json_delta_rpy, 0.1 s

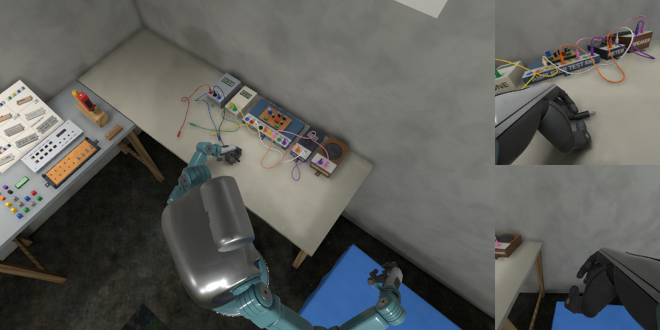R 520 -350 261, -1 50 -86, 100 2 0, 9, tips 17 30 107, 18 64 108, 6 43 74. L 291 443 -3, 21 -45 -87, -91 -41 0, 10, tips 18 -29 106, 18 -64 107, 6 -43 74. Base. Camera 36 -300 1527, 17 41 -90, 89 -45 -3

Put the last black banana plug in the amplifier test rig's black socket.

{"left": {"grip": 0.09}}
